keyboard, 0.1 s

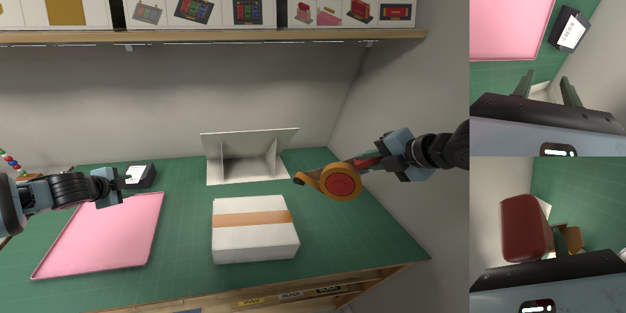R 360 309 367, -19 73 66, 54 63 -55, 22. L -369 454 407, 5 71 71, -25 -67 69, 52. Base. Camera 627, 0 62 78, 100 0 0

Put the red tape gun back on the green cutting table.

R> d3 f6 w2 e3 j3 x22 L> a19 r2 w13 i3 e1 j2
